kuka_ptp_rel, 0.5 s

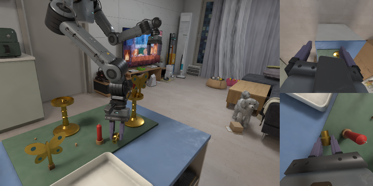R joints 13 60 -42 60 -50 -26 -12, 323 -635 49, -3 -23 -97, -99 15 0, 29. L joints 33 -13 -28 80 35 -115 36, 536 -19 332, -2 -17 -98, 61 -78 12, 94. Torso joints 723. Base. Camera 379 -1208 456, 6 94 -34, 100 -4 5

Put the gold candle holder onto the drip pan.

R: PTP_REL {A1 -19.14, A2 19.43, A3 11.15, A4 17.65, A5 -1.82, A6 34.88, A7 10.00}
R: GRIP(0.0)
L: PTP_REL {A1 -0.04, A2 0.06, A3 -0.02, A4 0.08, A5 0.00, A6 -0.05, A7 0.00}
